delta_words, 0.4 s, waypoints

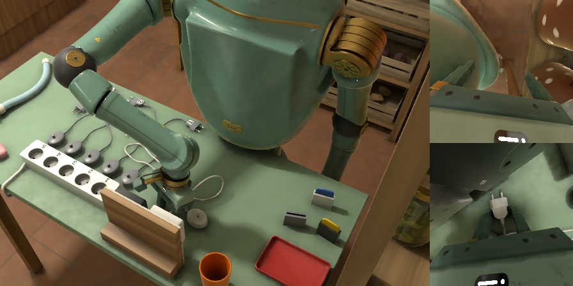R -122 966 632, -19 97 -15, -63 0 78, 44. L 344 1383 866, 0 100 0, 66 0 -75, 110. Camera 1802, 0 74 67, 100 0 0

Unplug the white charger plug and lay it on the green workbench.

R right 2 up 8 tipaway 0 open 8 L right 0 tipaway 0 open 1
